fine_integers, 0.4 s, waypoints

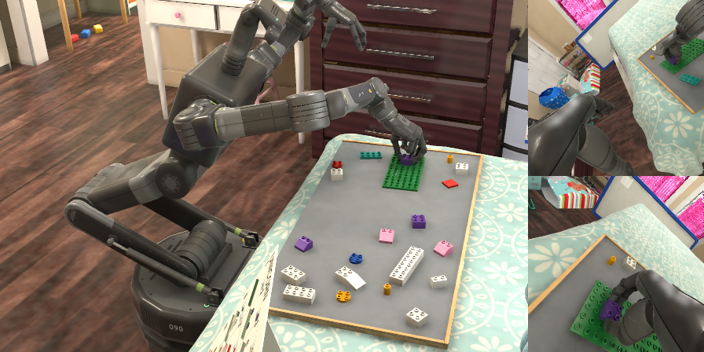R 643 64 39, 1 0 -100, 100 3 1, 25, tips 15 27 124, 24 66 125, 7 67 125, -10 43 56, -22 42 51. L 385 331 261, 0 0 -100, -100 0 0, 96, tips 15 12 123, 21 -106 124, 4 -106 125, -13 -107 122, -28 -104 102. Base. Camera 906 -1732 1000, -32 81 -49, 94 34 -5
64346,6444,3890,21829,22463,154,2501,1484,2654,12386,2394,6633,12512,715,6676,12461,-1024,4304,5590,-2199,4165,5119,38518,33087,26072,22200,-22189,5,9600,1502,1200,12308,2110,-10566,12423,401,-10620,12530,-1255,-10691,12154,-2815,-10437,10222,0,0,0

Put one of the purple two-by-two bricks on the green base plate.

64321,6464,3039,21805,22500,110,1054,2003,6565,10549,2082,4445,11716,564,4776,11655,-1060,4260,5546,-2130,4080,5186,38528,33145,26073,22207,-22190,7,9600,1502,1200,12308,2110,-10566,12423,401,-10620,12530,-1255,-10691,12154,-2815,-10437,10222,41,38,9
